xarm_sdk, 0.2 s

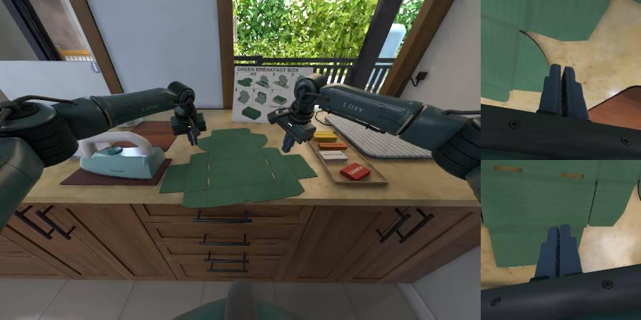R 591 -158 973, 22 7 -97, 86 47 23, 1. L 673 186 952, 35 6 -93, -27 96 -4, 3. Base. Head 0 36. Camera 117 0 1267, 81 0 -59, 0 -100 0
right.set_servo_cartesian([591.1, -157.9, 973.1, 166.9, 2.2, 118.1])
right.set_gripper_position(11)
left.set_servo_cartesian([672.8, 185.6, 951.6, -177.9, 20.7, -163.6])
left.set_gripper_position(25)
base.move(0.0, 0.0, 0.0)
head.move(0.1, 36.0)

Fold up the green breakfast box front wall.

right.set_servo_cartesian([636.7, -189.7, 959.9, 164.0, 1.2, 106.6])
right.set_gripper_position(0)
left.set_servo_cartesian([674.0, 185.5, 950.9, -178.1, 21.2, -163.6])
left.set_gripper_position(0)
base.move(-0.1, 0.1, 0.0)
